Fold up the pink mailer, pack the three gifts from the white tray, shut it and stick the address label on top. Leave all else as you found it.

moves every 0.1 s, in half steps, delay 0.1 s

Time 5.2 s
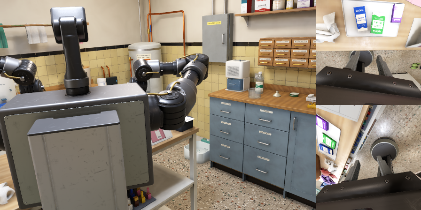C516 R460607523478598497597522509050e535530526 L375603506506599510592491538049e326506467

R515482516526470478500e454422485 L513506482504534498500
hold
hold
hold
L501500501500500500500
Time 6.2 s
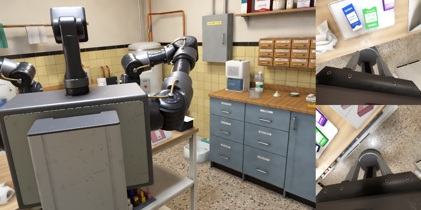C516 R461604524488599506597510523050e529520524 L377604504508599511597489523049e325506467

B500500498
B500500493
B501500484
B501500475
B502500467
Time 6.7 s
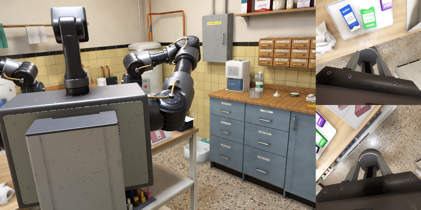C516 R466604524488599506598510519050e534520520 L380604507509599511597489519049e327506472

L504498501 B502500459
R503500500 B502500452
B502500446
L503500500 B503500439
B504500433
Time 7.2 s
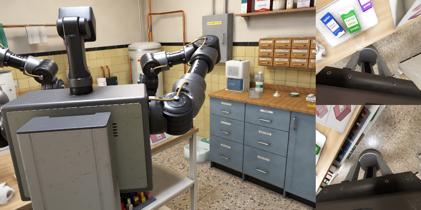C516 R487604520490599508599510501050e553520504 L400604519511599509599489501049e341506494

R503500500 B504500428
B504500425
B504500420
B504500418
B503500416
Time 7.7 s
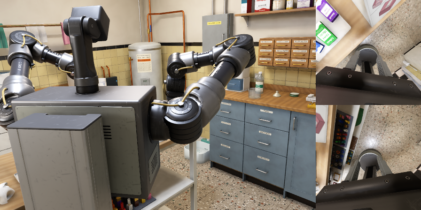C516 R517604506492599511596510473050e576520472 L433604530513599505596489473049e369506523

B504500415
B504500416
B504500416
B504500417
B504500420
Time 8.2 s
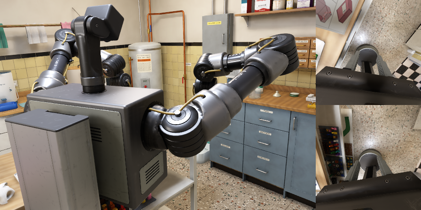C516 R544604482496599513583510445050e589520432 L471604530514599501583489445049e408506543

B504500423
B504500428
B504500433
B503500439
B502500445
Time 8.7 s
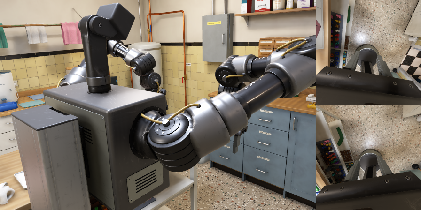C516 R559604456499599513566511425050e590520396 L502604521513599498566489426049e444506550

B502500452
L497498500 B502500459
R499500501 B502500467
B502500475
B501500484
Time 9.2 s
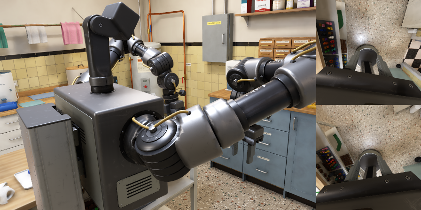C516 R565604440501599513554511417050e587520377 L517604513513599496555489417049e464506550

R499500504 L497500503 B500500492
R497498503 L496500502 B502500498
B505500501
B510500502
B515500502
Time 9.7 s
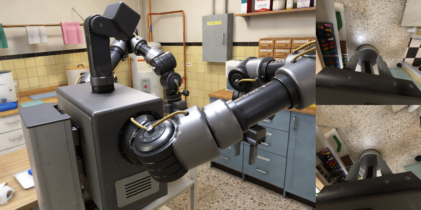C516 R566604440502599513553510416050e588520376 L519604514513599496554489416049e467506551

B520500502
B524500502
B529500503
B533500504
B538500504
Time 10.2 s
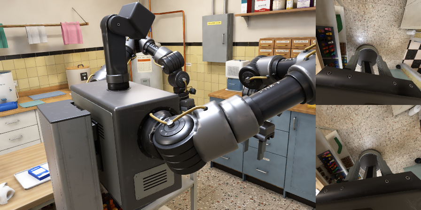C516 R576604448502599513554510417050e597520383 L528604521513599496555489417049e475506557

B542500505
B546500505
B550500506
B554500507
B557500508
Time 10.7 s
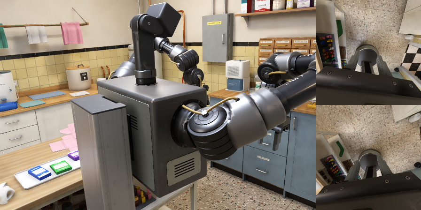C516 R598604465501599513556510418050e622520402 L549604537513599496556489418049e496506573

B560500508
B562500508
B565500508
B569501508
B570501509
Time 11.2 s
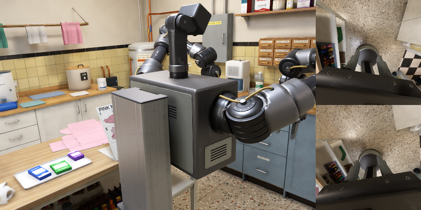C516 R622604485501599513558510419050e644520420 L571604556513599497558489419049e515506588

B572501508
B573500507
B575501508
B576501510
B576501509
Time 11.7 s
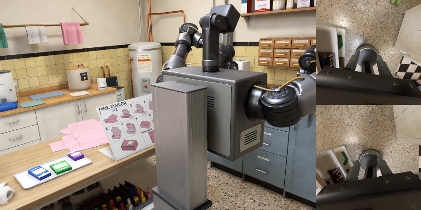C516 R656604516500599514561511422050e683520455 L602604584513599497561489422049e546506617

B576501508
B577501509
B576501508
B576500508
B575500508
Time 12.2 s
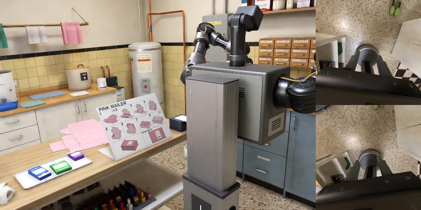C516 R686604545500599513564510423050e715520484 L630604612513599497564489424049e574506643

B574501509
B572501510
B571501508
B568500507
B565500507
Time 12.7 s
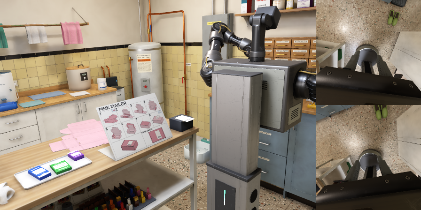C516 R714604574499599513566510426050e745520514 L656604639513599498566489426049e599506667

B563500508
B560501508
B557501508
B554500506
B550500504
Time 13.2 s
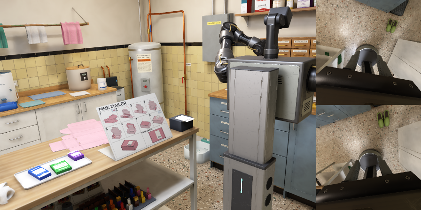C516 R734604596499599513568510427050e765520535 L674604660513599498568489428049e614506685

B546500505
B542500506
B538500505
B534500505
B529500504
